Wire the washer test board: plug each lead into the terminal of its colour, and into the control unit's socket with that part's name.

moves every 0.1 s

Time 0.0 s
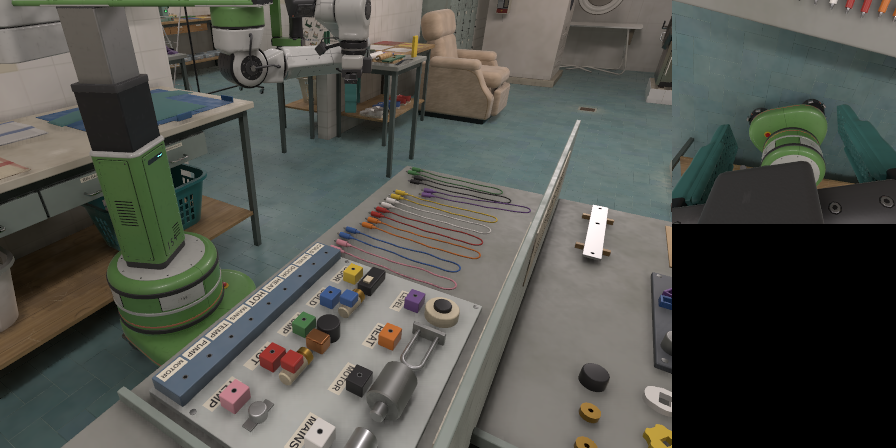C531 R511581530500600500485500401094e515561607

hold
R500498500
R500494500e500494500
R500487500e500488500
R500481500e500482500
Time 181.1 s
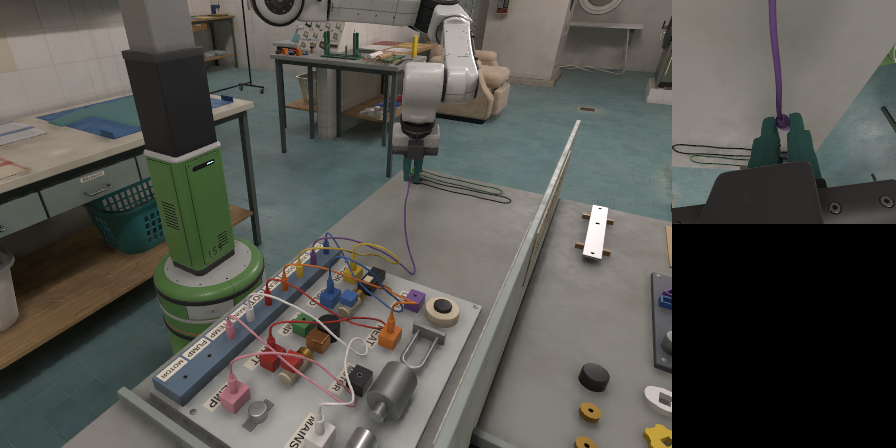C531 R542605466503596528401500510012e558522526

R493496458484488500500
R493499458484488500500
R493500457484488499500
R494500458484488499500
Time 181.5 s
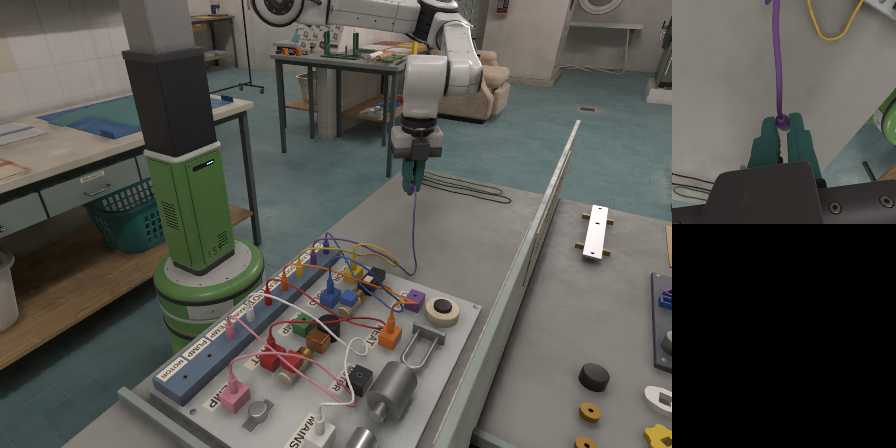C531 R539604449500600506400501493012e558528523

R494500458484488498500e499512491
R494500458485488497500
R494499457485489496500
R495499457484489496500
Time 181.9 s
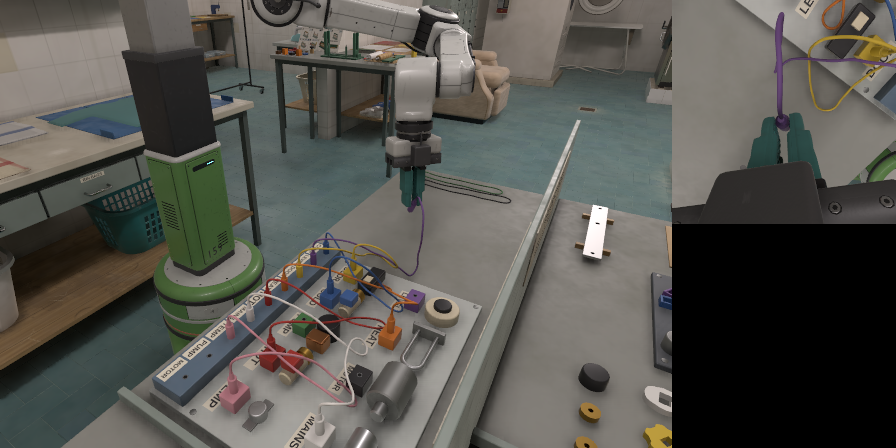C531 R536604431505599485403501476012e558534518

R496499458484488496500
R495500459485488495500
R496502459485488494500e496513477
R496506461486488493500
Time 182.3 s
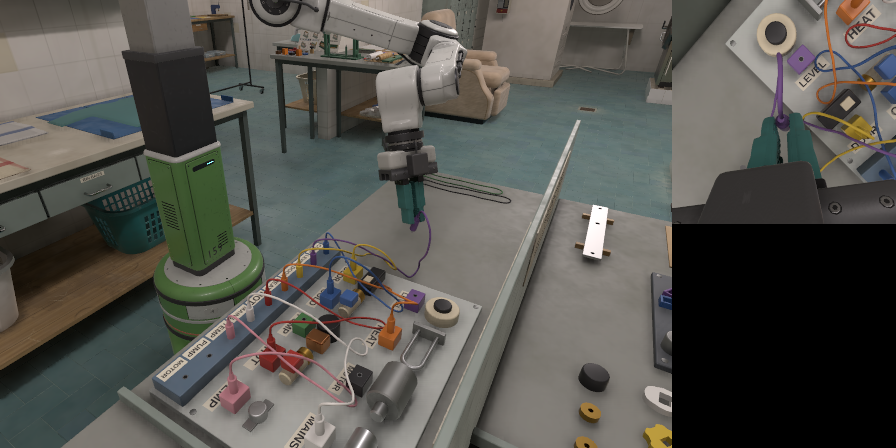C531 R535604413516593466409500459012e556541510

R497511464486488492500
R498518469487488492500
R499524474487489492500
R499527482490491493500
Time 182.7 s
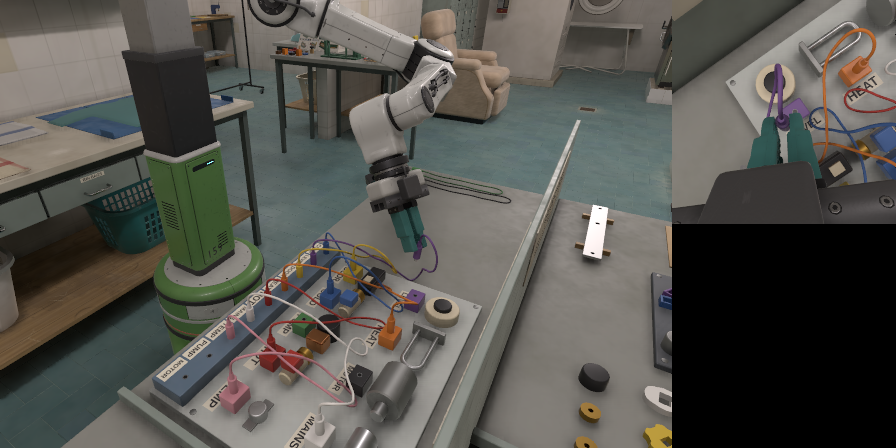C531 R534611400532582453417500444012e552551502

R499527488493494495500
R500520494497497497500e492514495
R500513497499499498500e496506497
R500506499e499501498
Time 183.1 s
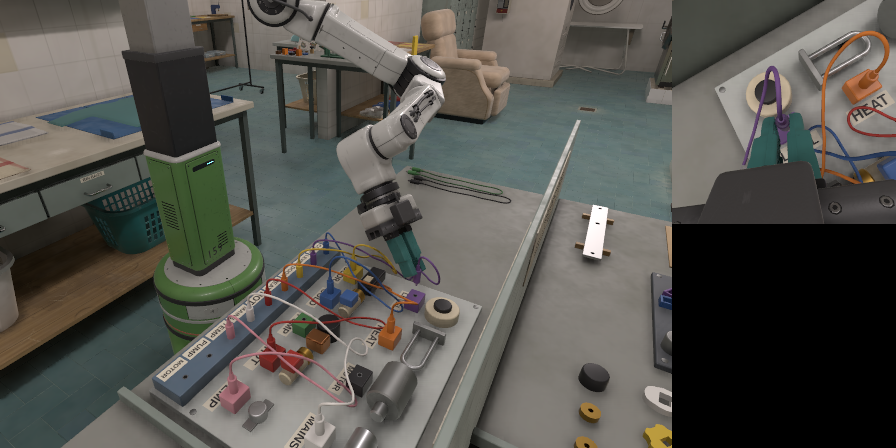C531 R534620396539577450420500439012e548558499

R500502500500500500500
hold
hold
hold
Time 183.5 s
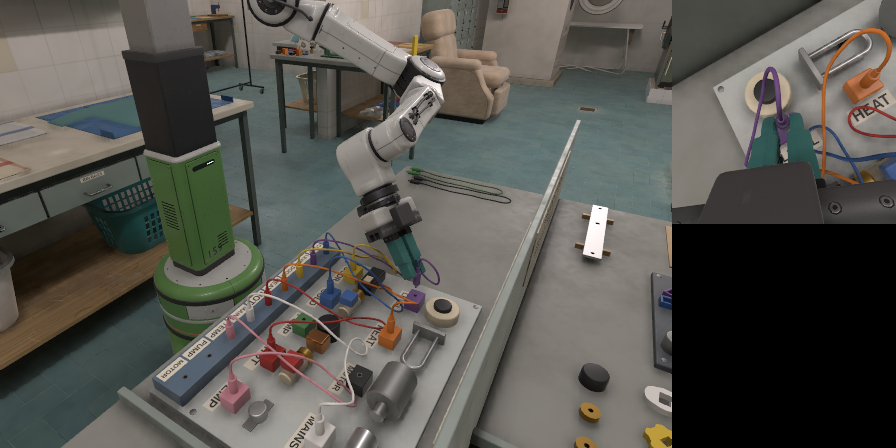C531 R534620396539577450420500439012e548558499

hold
R500506501
R501512501
R501513501
R500510500
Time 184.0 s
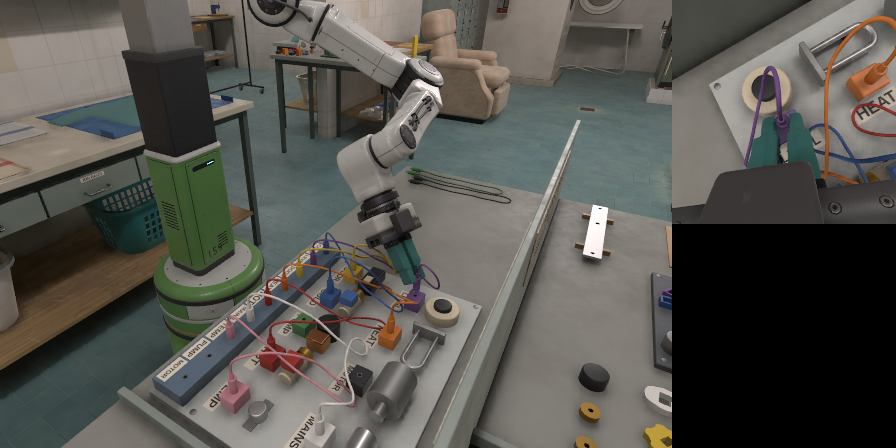C531 R534624396539577450420500439012e547560499

R499508500
R499508500
R500508501500500501500
R499509501
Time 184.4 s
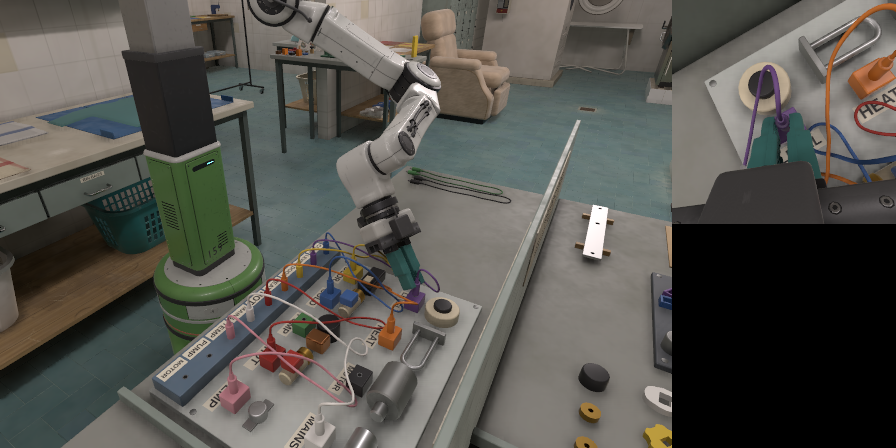C531 R534626396539577449420500439012e546562500

R499510501
R499509501
hold
hold
R499503502
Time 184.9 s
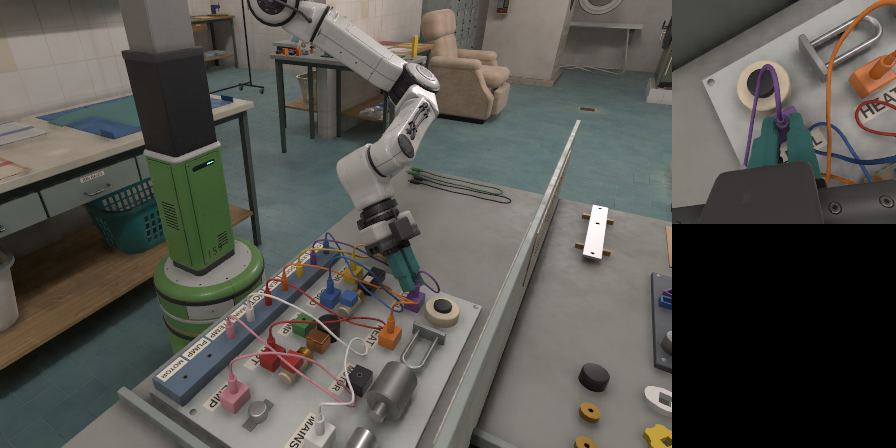C531 R534627396539576448420500439012e545563500

R499498502
R499497501e503495498
R499497501e502495498
Re501497499
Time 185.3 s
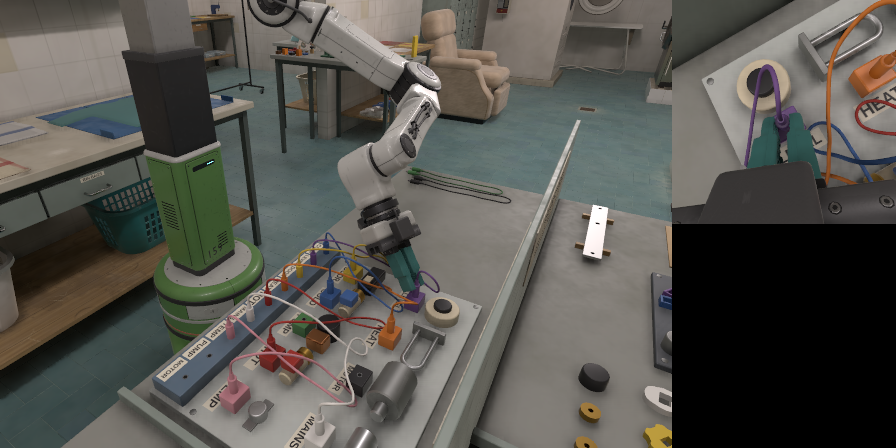C531 R534627396538577450420500440012e546562500

hold
hold
R500499500
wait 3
R500499501500500500510
hold
hold
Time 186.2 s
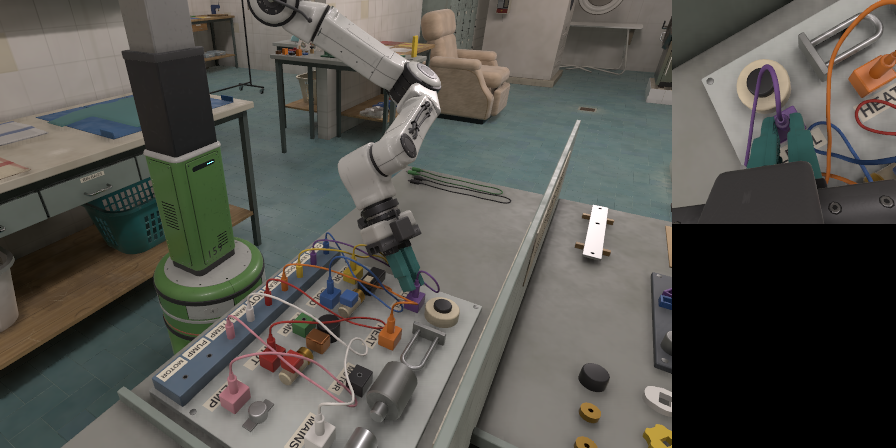C531 R534627396538578450420500440017e546562500

hold
hold
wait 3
R498495502
R496488506
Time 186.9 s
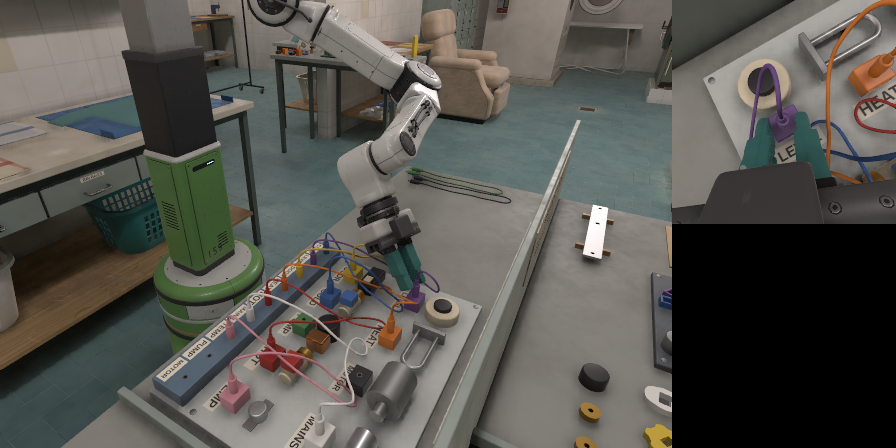C531 R533626397538578450420500439022e546562500

R495478511501499501500
R495469514503498503500
R498461519507498505500e513477506
R502459525509497507500e515471508
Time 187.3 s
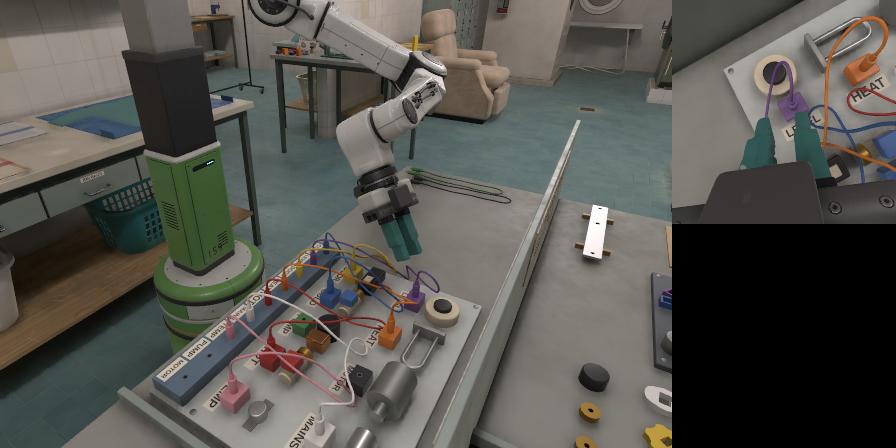C531 R532612404535582456422500438022e549556503

R507466534510496508500e514473517
R511475542511496509500e511478527
R514485548511496510500e507484535
R515493552511496510500e504488541
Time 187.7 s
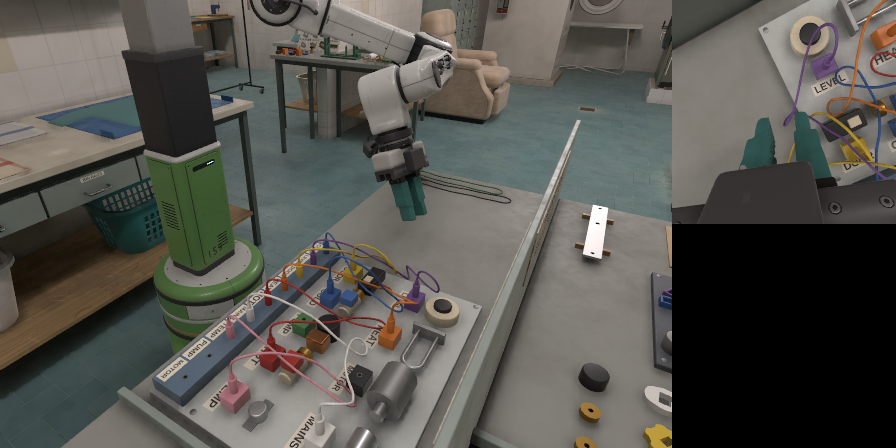C531 R537603422526592470426499433022e554547513

R516499555511496510500e501489543
R516501555511496510500
R516502555511496510500
R516502555510496510500
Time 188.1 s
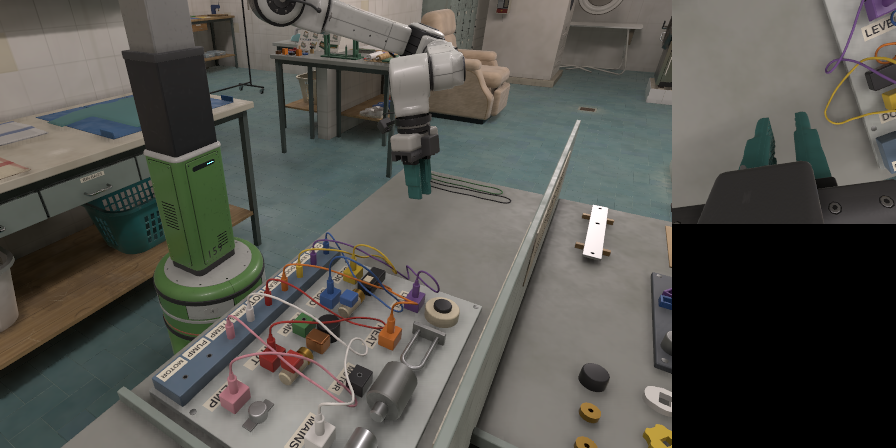C531 R543604444514598486429500429022e553543531

R516501554510496510500e492490540
R516500554510496510500e491489537
R515500554510496511500e490489534
R515500554510496511500
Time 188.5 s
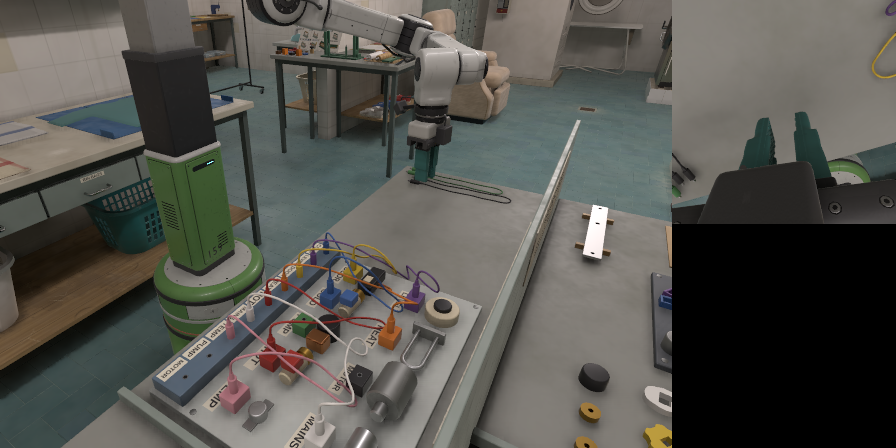C531 R550604467499600500434499425022e549539548

R515500553510496511500
R515501553510496511500
R515504553509496511500e489492524
R515508553509496511500e490493520
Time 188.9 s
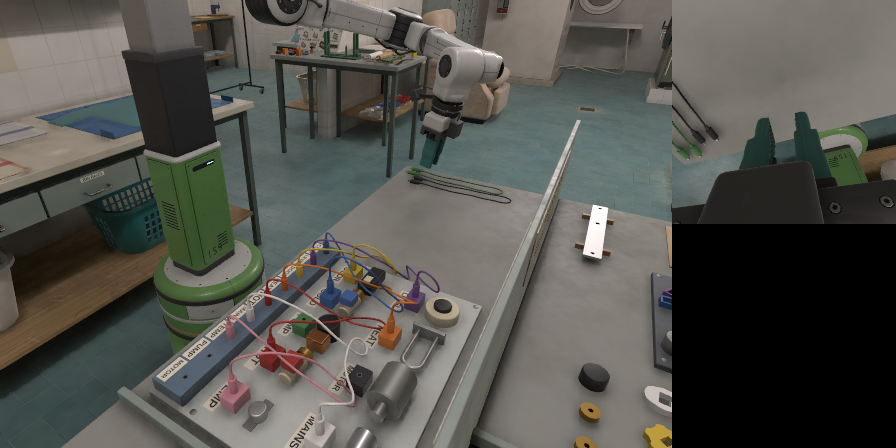C531 R556605489483598512438499421022e544536559

R514513551509496511500e491498515
R513518549509496511500e493501510
R512523546508497511500
R512526545508497511500
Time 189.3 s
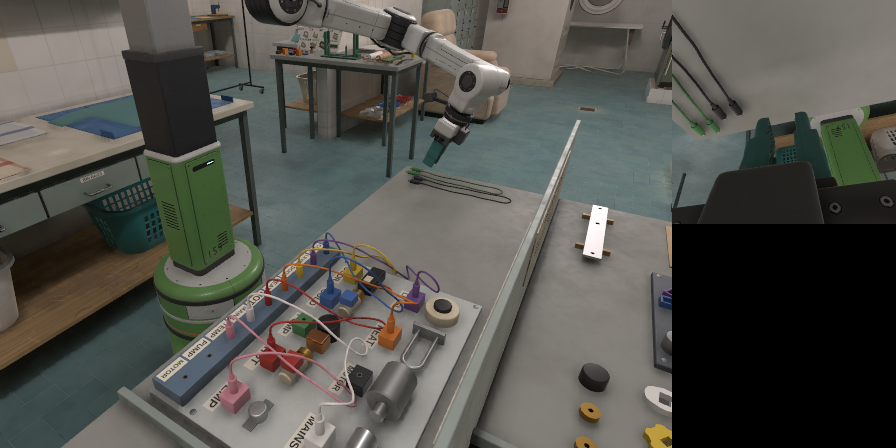C531 R562613510466591522442499418022e541536564

R512528543508496511500
R511527541508496510500
R510524536506497508500
R508519529504499506500
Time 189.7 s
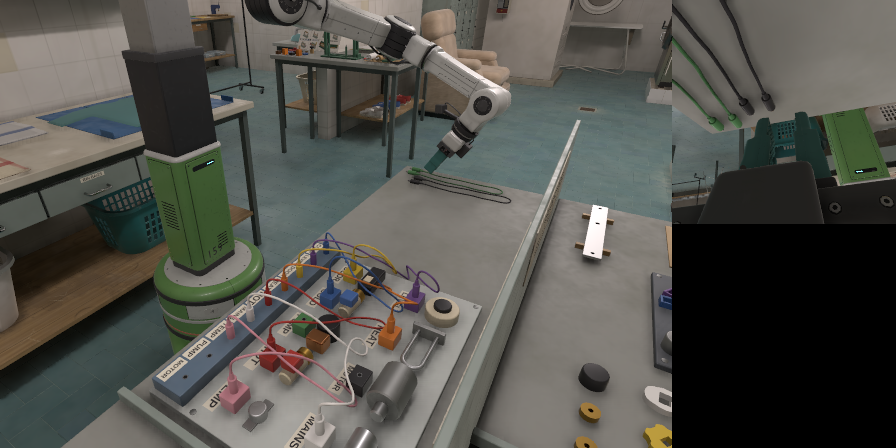C531 R566624526453583529447499415022e540542563

R505513519503499503500
R503507511
R502503504
hold
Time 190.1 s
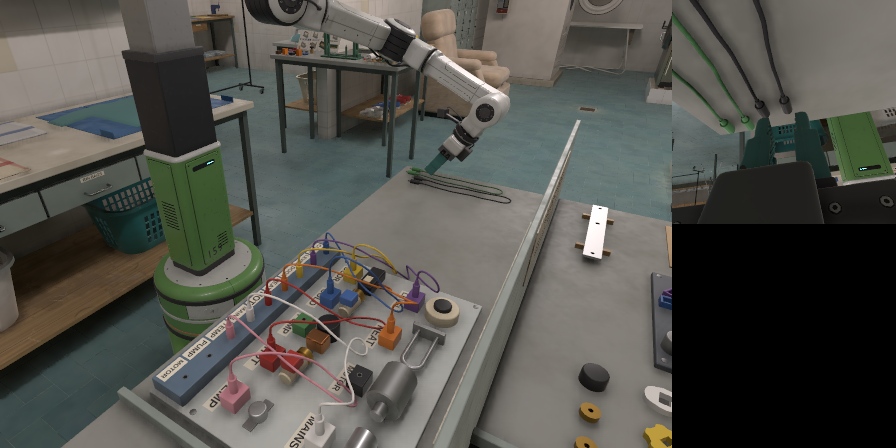C531 R568627530451582530448500415022e540544562

hold
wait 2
R497501502501500502500
R494503503503500504500e503500495
R490507505505499507500
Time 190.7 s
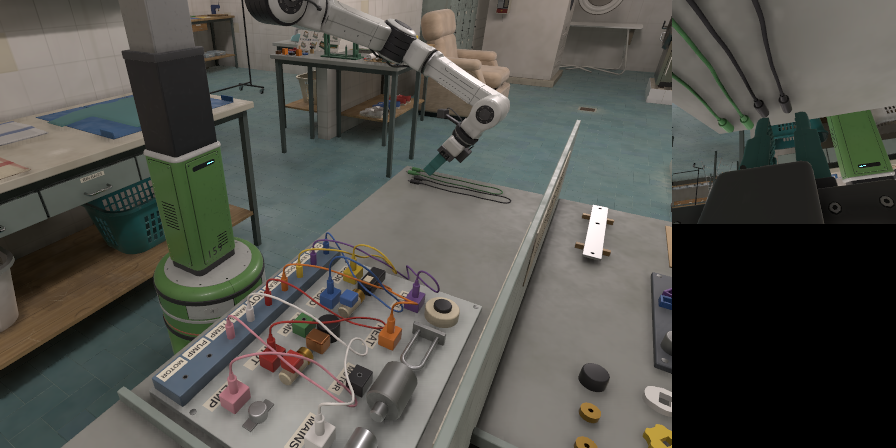C531 R566628531449580531447500415022e541544561

R488509507506498510500
R486511508506498511500
R486512507506498511500
R488515506505498508500
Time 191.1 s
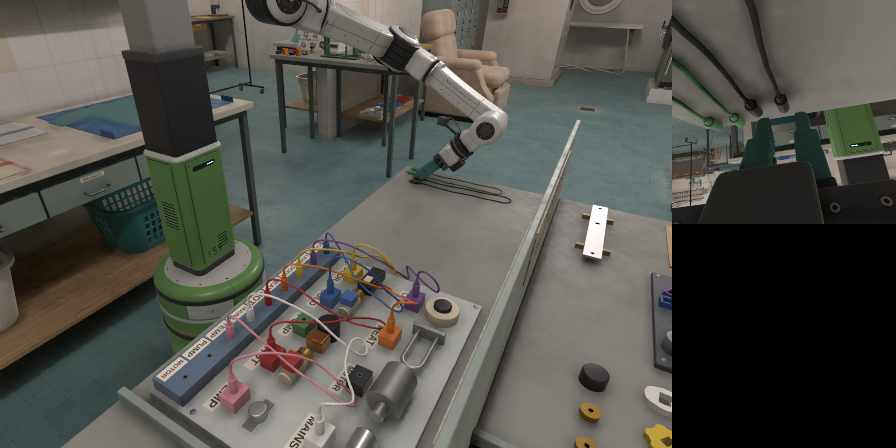C531 R561632534437569536450500413022e542549555

R492515505504499505500
R495512504
R497508501500500501500
hold
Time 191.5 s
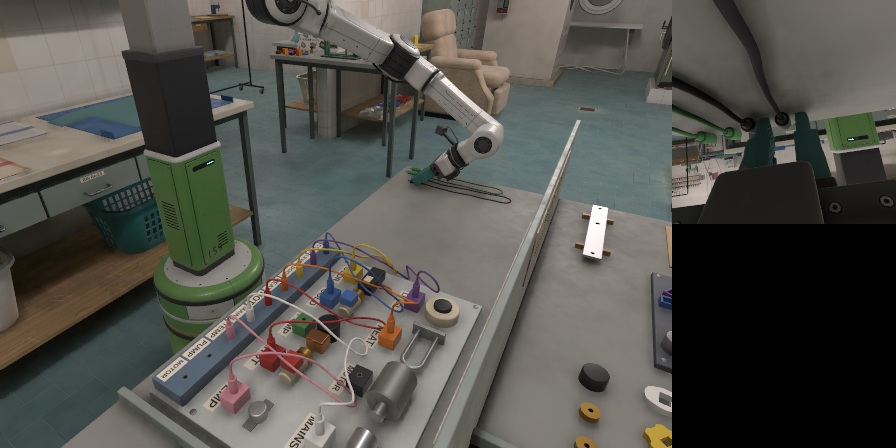C531 R559637535433564538451500413022e542553552

R500501500
hold
R500501500500500500479
hold
hold
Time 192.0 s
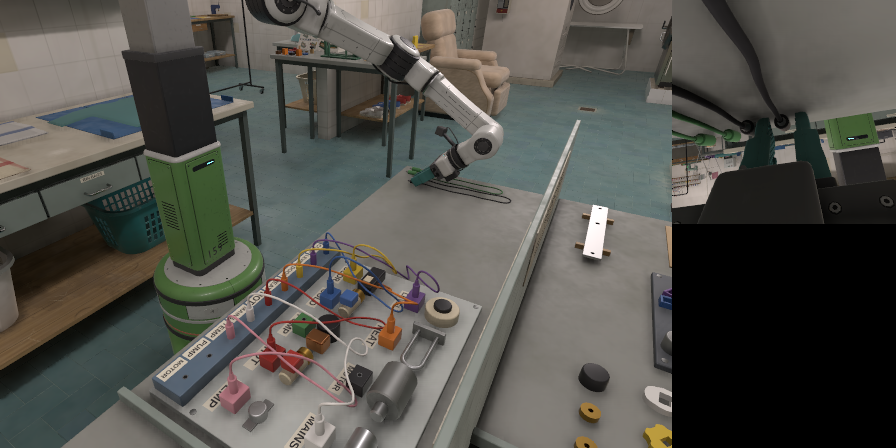C531 R559637535433564538451500413022e542553552

hold
hold
hold
hold
hold
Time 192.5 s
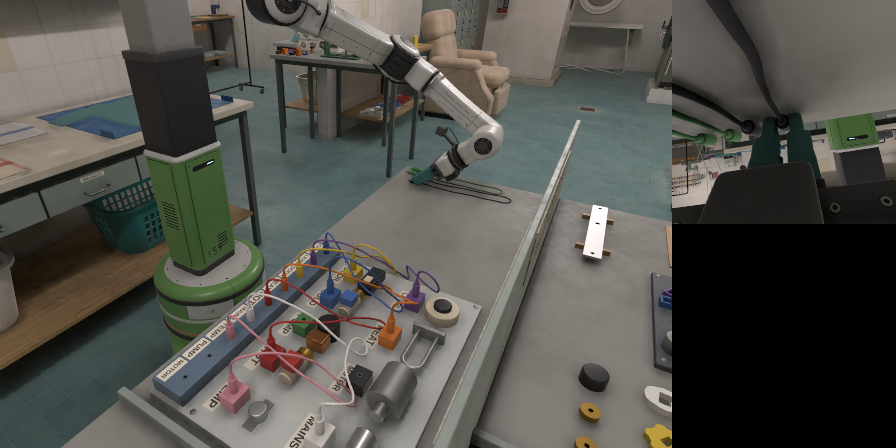C531 R559637535433564538451500413012e542553551

R499496499
R498489496499500499500
R497476491499501497500e502481513
R496466484498501495500e505469516
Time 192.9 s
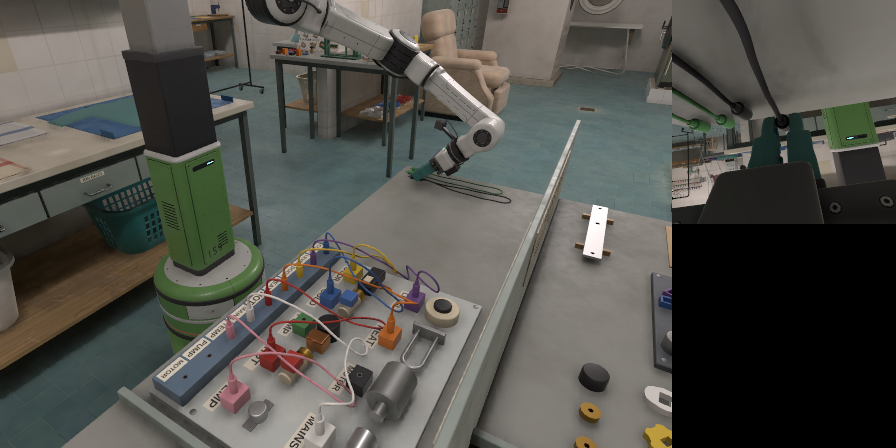C531 R558631532435566538450501414012e542550554

R494459477496502493500e504465518
R492456472494503491500e503462517
R491456467493503490500e504460513
R490459464493503490500e504468507
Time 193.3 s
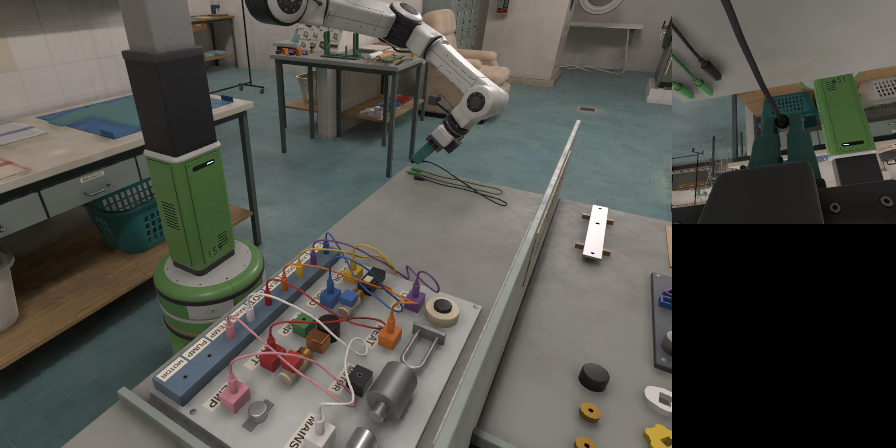C531 R555613520447577534446501416012e544534561

R488466458493503490500e504479501
R486473453493503490500e504492496
R485483449493503490500e508496488
R485491446492503490500e511497482
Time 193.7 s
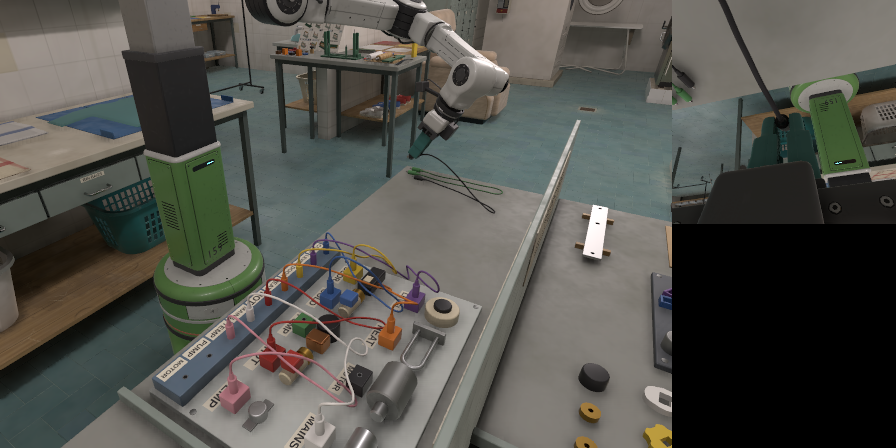C531 R549604500461588528442501418012e546528560

R484496445492503490500e513500476
R483500444492503490500e513505472
R484501444492503490500e513507469
R484501443492503490500e511514467
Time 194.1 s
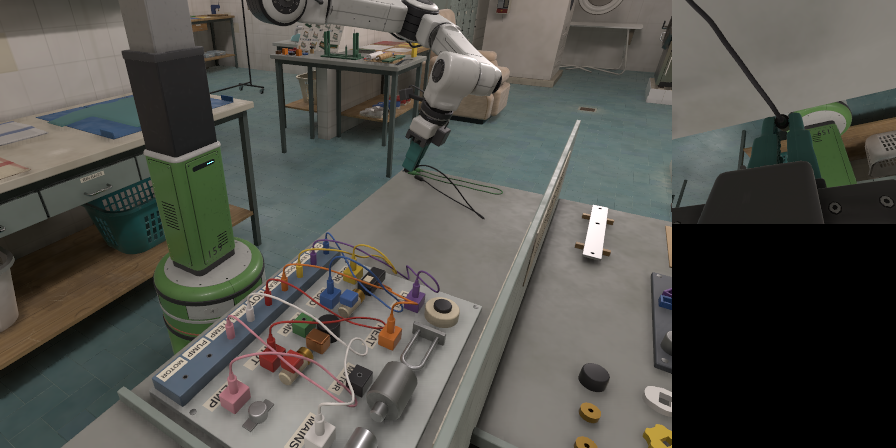C531 R542603477475595520439500421012e552529548

R484501443492503490500e511513463
R483501443491503490500
R483500444491504490500
R483499444491504490500
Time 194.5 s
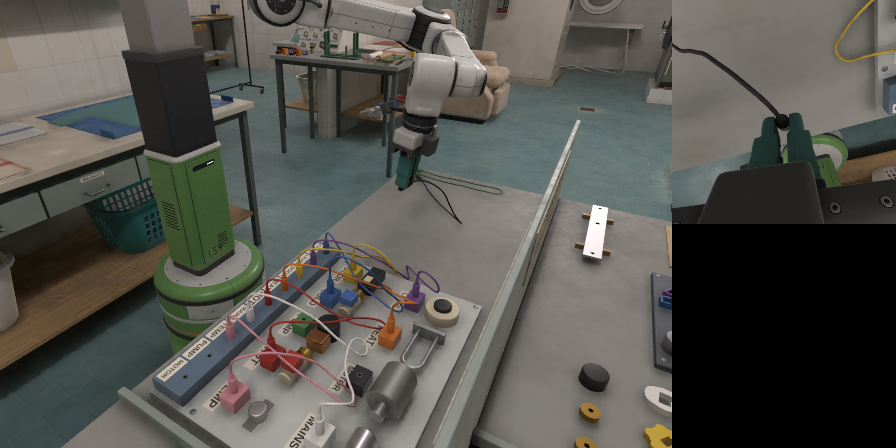C531 R535604453490599509435500424012e556534531

R484500443492503490500e506503451
R484500443491503491500e503502450
R484500443491503491500e501500450
R483499444491503491500e498500450
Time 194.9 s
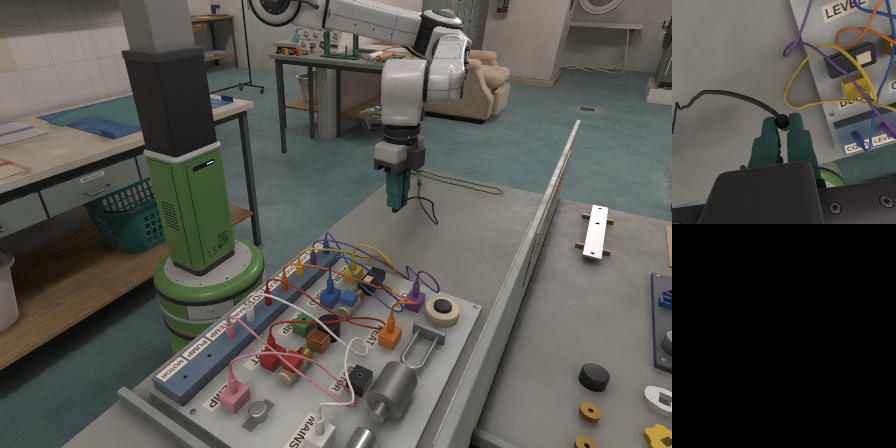C531 R528604429503600497432500427012e557535510

R483499443491504490500e495500449
R483499443490504490500e492500451
R483499443490503491500e489500451
R484499444490503491500e486500452
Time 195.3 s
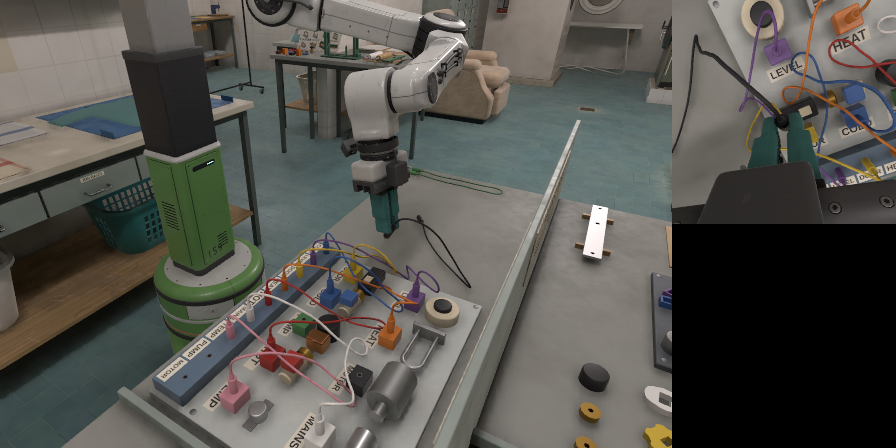C531 R521604405516597483428500430012e554535488

R484499443491504491500e484500454
R483498443490504491500e480499453
R483498443490503491500e478499455
R483499444490503491500e476501458
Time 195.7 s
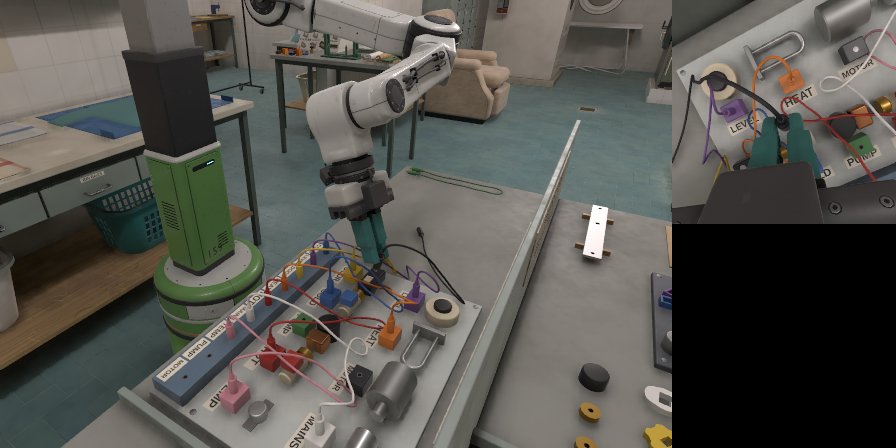C531 R514603382527591470425500434012e546535469

R484502444490504492500e474501460
R484507446490504492500
R486516451490503492500
R488526459490503492500
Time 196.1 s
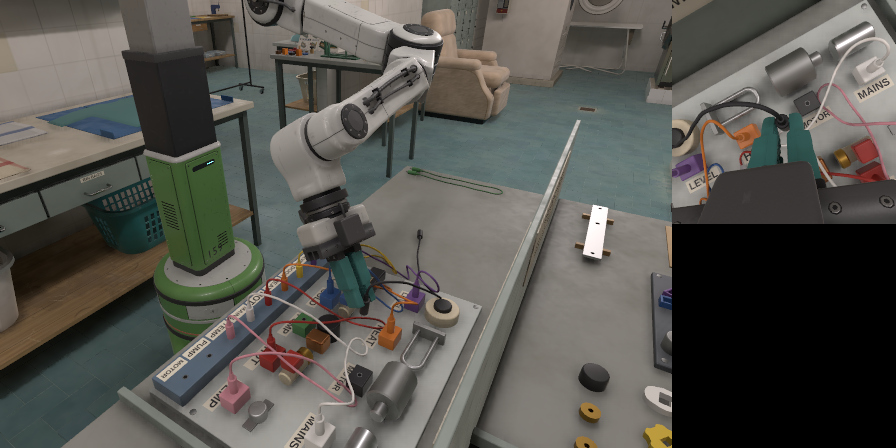C531 R507608360535583456422500438012e534537453

R492532471492503494500e477518483
R495532482494502496500e482516489
R499524490497501497500
R500515496
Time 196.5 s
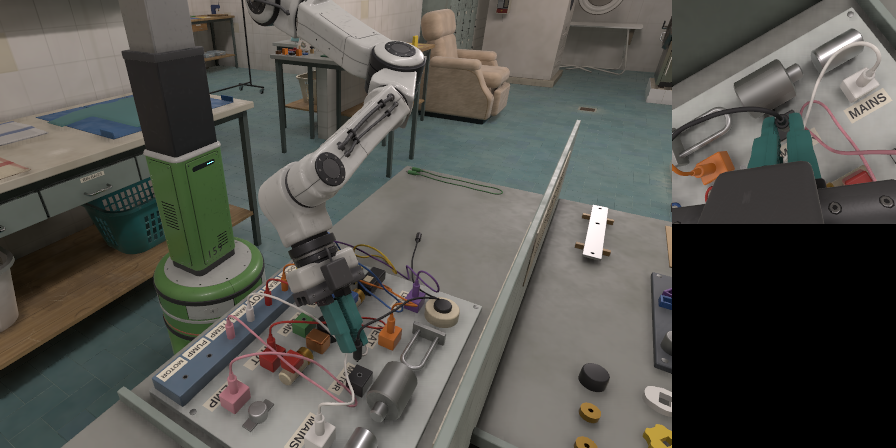C531 R505619352539577450420500440011e526544447

R501506500
R500502501
hold
hold
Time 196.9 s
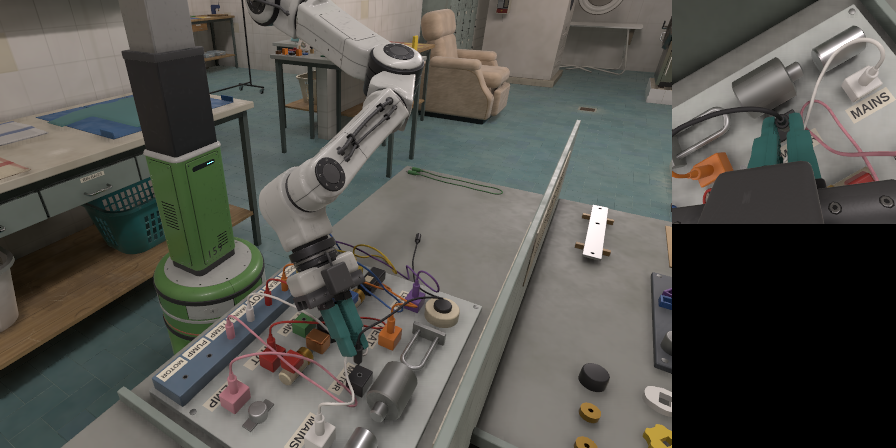C531 R505620352539577450420501440012e525545447

R501506499499500501500
R503512499
R503514500
R501510500
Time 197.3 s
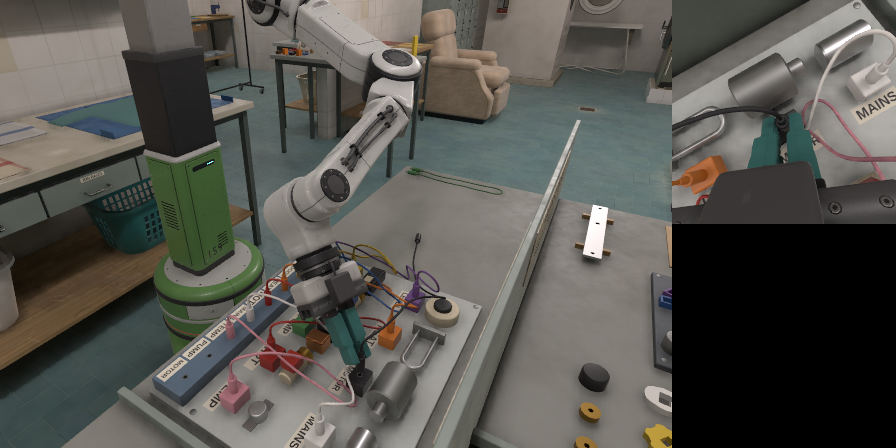C531 R506625352538577449420499440011e525547448

R499509500
R499508501
R499508501
R499510502
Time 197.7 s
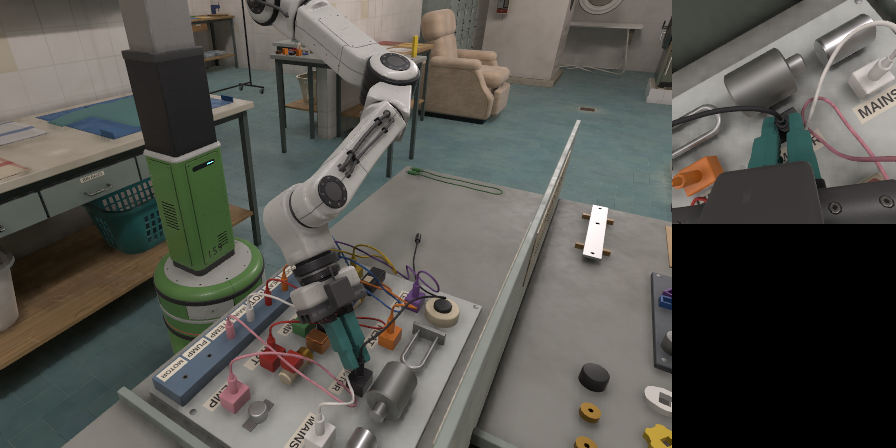C531 R506627352539576448420499440011e524549448

R499511502
R499510502
R499508502
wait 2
R499503502
